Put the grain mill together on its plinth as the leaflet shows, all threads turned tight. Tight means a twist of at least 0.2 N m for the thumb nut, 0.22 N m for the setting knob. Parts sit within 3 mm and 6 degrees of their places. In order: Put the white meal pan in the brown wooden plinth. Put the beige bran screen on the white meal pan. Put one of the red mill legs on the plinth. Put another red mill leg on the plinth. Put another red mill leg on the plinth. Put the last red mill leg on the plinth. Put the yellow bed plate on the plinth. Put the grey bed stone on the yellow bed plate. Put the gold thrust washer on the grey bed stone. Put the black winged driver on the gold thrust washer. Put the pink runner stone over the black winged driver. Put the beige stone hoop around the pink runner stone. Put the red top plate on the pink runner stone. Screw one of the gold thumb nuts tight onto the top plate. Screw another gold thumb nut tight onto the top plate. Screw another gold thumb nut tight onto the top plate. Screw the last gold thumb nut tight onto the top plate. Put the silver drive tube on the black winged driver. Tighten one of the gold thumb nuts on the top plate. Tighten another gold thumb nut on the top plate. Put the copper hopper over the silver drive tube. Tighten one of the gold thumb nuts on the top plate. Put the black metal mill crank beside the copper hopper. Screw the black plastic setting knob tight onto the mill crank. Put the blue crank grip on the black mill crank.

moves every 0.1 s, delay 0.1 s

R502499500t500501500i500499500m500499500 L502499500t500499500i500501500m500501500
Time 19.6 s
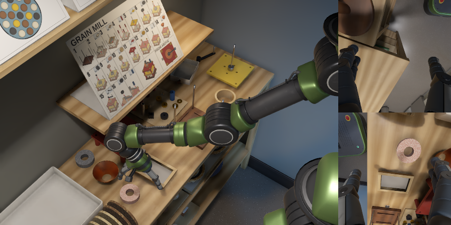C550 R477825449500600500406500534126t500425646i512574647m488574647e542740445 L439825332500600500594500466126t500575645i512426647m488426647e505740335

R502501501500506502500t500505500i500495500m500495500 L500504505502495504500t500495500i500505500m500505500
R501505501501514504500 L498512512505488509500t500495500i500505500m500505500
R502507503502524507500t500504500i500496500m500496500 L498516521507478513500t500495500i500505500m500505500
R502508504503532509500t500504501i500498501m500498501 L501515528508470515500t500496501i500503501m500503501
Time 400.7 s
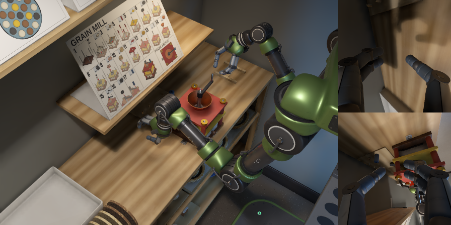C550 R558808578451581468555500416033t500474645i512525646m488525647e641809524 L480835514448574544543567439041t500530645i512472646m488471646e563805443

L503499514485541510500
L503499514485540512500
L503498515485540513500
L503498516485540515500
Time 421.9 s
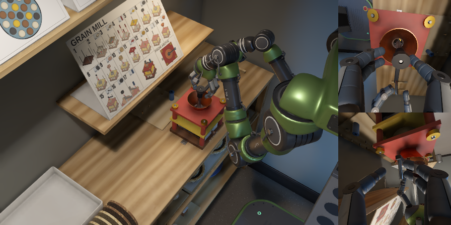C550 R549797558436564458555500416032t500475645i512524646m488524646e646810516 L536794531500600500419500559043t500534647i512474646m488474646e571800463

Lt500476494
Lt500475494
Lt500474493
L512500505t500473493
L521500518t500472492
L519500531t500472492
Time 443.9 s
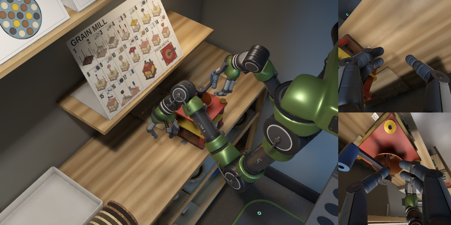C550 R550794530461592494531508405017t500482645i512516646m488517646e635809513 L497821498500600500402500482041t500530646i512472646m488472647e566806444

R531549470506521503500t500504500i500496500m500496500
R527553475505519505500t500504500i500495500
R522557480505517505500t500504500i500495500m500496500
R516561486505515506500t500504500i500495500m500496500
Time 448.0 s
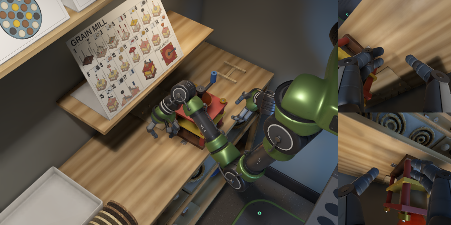C550 R576832542454585527482521404060t500461646i512538647m488538647e683804515 L498821498500600500402500482041t500530646i512472646m488472647e566805444

R506486539
R504487539
R503487539501501500500
R501487539
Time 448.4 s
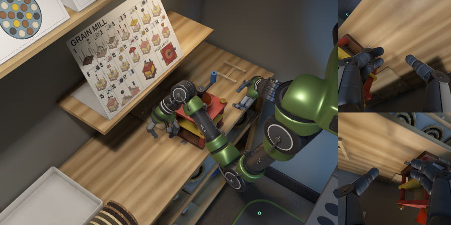C550 R578828555454585527482521404060t500461646i512538647m488538647e683804506 L497821498500600500402500482041t500530646i512472646m488472647e566805444

R500487540
R500487540501501501500
R499487539
R499488535501502501500
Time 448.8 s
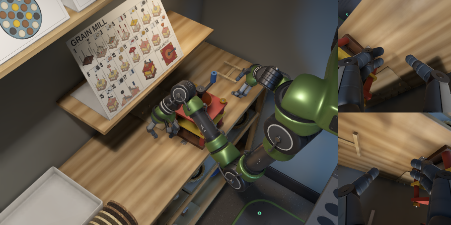C550 R578824569454584528481521404060t500461646i512538647m488538647e675806501 L497821498500600500402500482041t500530646i512472646m488472647e566805444

R499490530
R500493520
hold
hold
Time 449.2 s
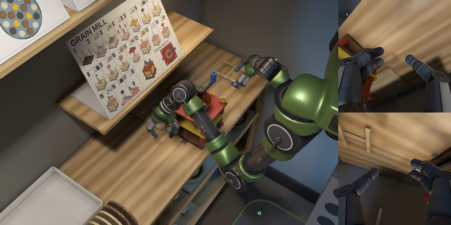C550 R577821579454584529479522405060t500461646i512538647m488538647e667808501 L497821498500600500402500482041t500530646i512472646m488472647e566805444

hold
hold
hold
hold
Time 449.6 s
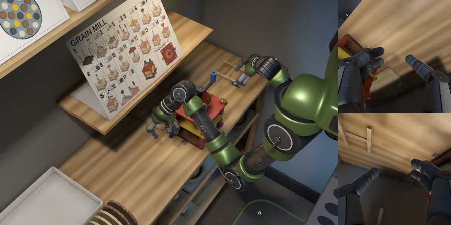C550 R577821579454584529479522405060t500461646i512538647m488538647e667808501 L498821498500600500402500482041t500530646i512472646m488472647e566805444

hold
hold
hold
hold
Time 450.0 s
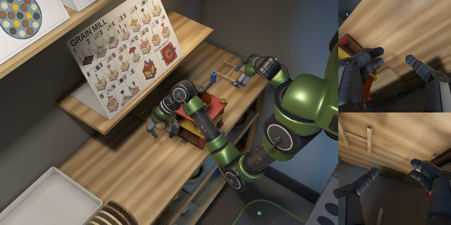C550 R577821579454584529479522405060t500461646i512538647m488538647e667808501 L497821498500600500402500482041t500530646i512472646m488472647e566805444

done
